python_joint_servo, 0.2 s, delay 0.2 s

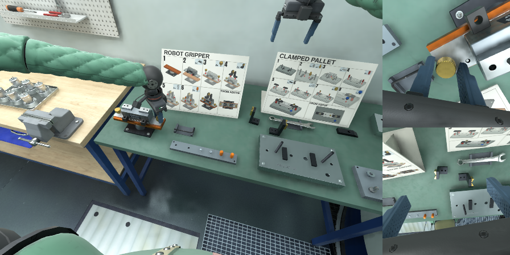R joints 92 42 -80 88 -89 101 -134, 874 -250 1248, 0 0 -100, 0 -100 0, 110. L joints 97 51 -118 116 83 -67 -163, 671 240 956, -1 0 -100, 75 66 0, 33. Torso joints 792. Base. Head 8 49. Camera 143 12 1547, 64 10 -77, 15 -99 0
right.servo_j([1.614, 0.737, -1.403, 1.541, -1.551, 1.763, -2.334])
right.gripper.move(0.110)
left.servo_j([1.688, 0.889, -2.067, 2.025, 1.451, -1.176, -2.845])
left.gripper.move(0.033)
torso.move(0.792)
base.move(0.000, 0.000, 0.000)
head.move(0.148, 0.861)

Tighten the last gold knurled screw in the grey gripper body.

left.servo_j([1.665, 0.896, -2.039, 2.027, 1.436, -1.187, -2.119])
head.move(0.148, 0.860)
